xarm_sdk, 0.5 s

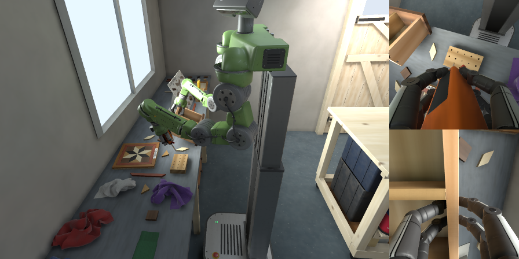R 459 -493 959, 41 1 -91, 91 3 41, 7, tips 18 -11 145, 18 11 146, -18 11 146, -18 -12 145. L 415 -54 1036, -22 -35 -91, -34 90 -26, 15, tips 20 15 144, 18 -17 145, -18 -19 145, -18 18 145. Base. Camera 120 989 1729, 12 -85 -51, -99 -11 -5
right.set_servo_cartesian([458.8, -493.1, 959.1, 156.0, 0.0, 91.7])
right.set_gripper_position(45)
right.move_thumb(17.7, -11.5, 145.5)
right.move_index(18.4, 11.2, 145.6)
right.move_middle(-18.4, 10.9, 145.6)
right.move_ring(-18.4, -11.8, 145.4)
left.set_servo_cartesian([414.5, -54.4, 1035.6, -163.9, -18.6, -164.9])
left.set_gripper_position(104)
left.move_thumb(20.1, 14.6, 143.8)
left.move_index(18.4, -16.9, 144.9)
left.move_middle(-18.4, -18.8, 145.4)
left.move_ring(-18.4, 18.5, 145.3)
base.move(0.0, 0.0, 0.0)

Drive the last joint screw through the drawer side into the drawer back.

right.set_servo_cartesian([458.0, -493.2, 960.6, 156.2, 0.0, 91.9])
right.set_gripper_position(0)
right.move_thumb(17.7, 23.5, 120.6)
right.move_index(18.4, -36.9, 105.6)
right.move_middle(-18.4, -37.6, 104.8)
right.move_ring(-18.4, 35.2, 106.4)
left.set_servo_cartesian([402.4, -26.6, 1021.0, -179.4, -1.7, -178.9])
left.set_gripper_position(5)
left.move_thumb(18.3, -15.4, 124.8)
left.move_index(16.4, 28.1, 111.9)
left.move_middle(-20.4, 28.3, 111.4)
left.move_ring(-18.4, -28.4, 111.2)
base.move(0.1, 0.0, 0.0)
